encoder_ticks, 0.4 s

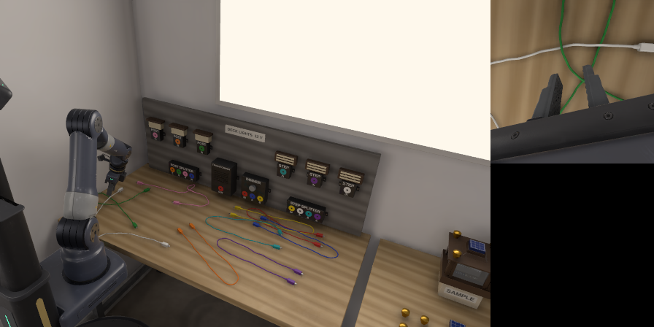R joints -22 32 96 24 55 -107, 414 227 86, -13 31 -94, 91 42 1, 30. Torso joints 425. Base. Camera -563 -925 1037, 78 38 -49, 46 -89 4
1794,2409,3138,2322,2676,828,30,425,0,0,2048

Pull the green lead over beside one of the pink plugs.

1801,2421,3131,2335,2688,794,30,424,0,0,2048
